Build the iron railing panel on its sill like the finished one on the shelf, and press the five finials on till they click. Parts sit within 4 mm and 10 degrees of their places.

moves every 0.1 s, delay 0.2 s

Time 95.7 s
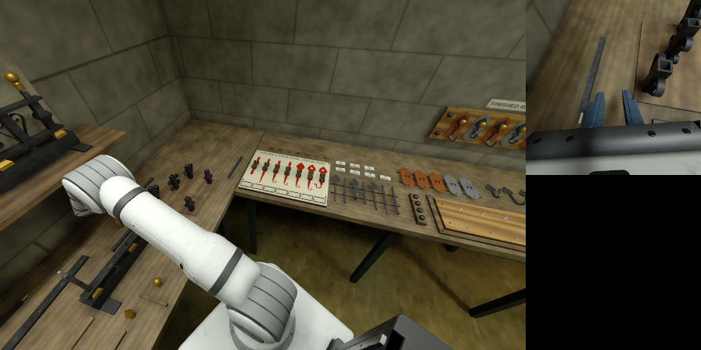C544 R360679393508573568600495494026e419577319

R509508515495510502500
R500506508497506500500
R494504504
R493503502
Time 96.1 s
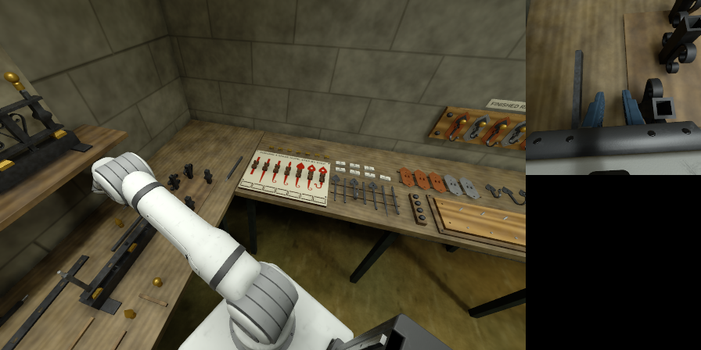C544 R366683405514581557597501476026e422584329

hold
hold
hold
R493500501
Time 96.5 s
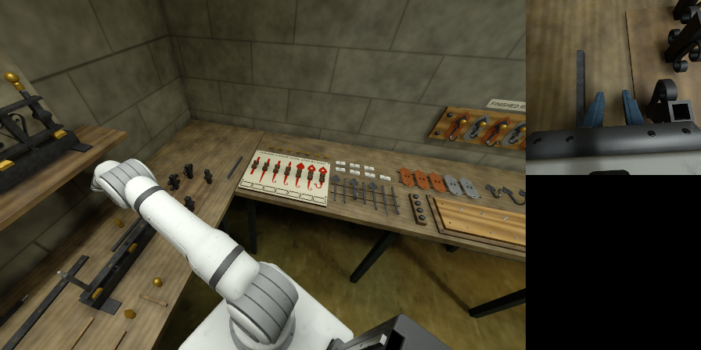C544 R364685407516582555596500473026e421589330

R485502503
R477503505
R473503507500501500500
R476503506
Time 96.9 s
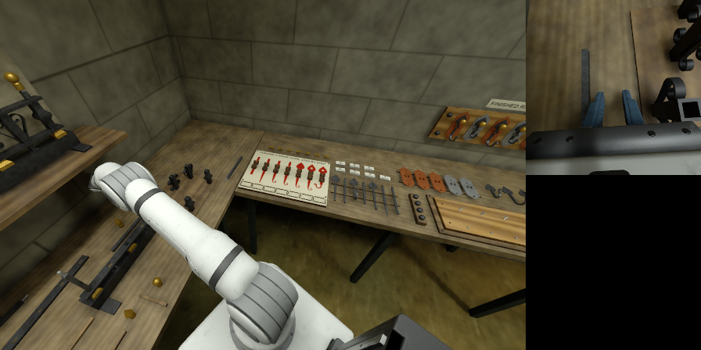C544 R360685407516582555596500473026e420593330

R482505504
R491506504
R498509503500500501493
R500508503
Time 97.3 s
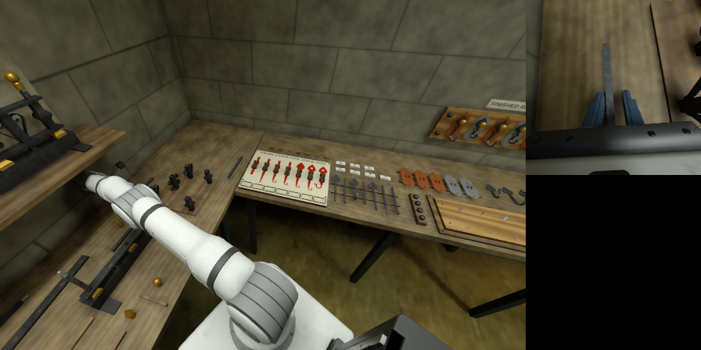C544 R351687410517582555596499472026e417614330

R500506502
hold
hold
hold
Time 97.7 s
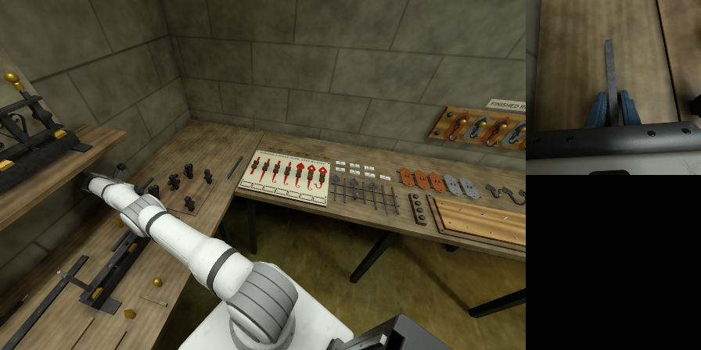C544 R350691411516582555596500472018e417622330

R500500500500500500481
R500500500
hold
hold
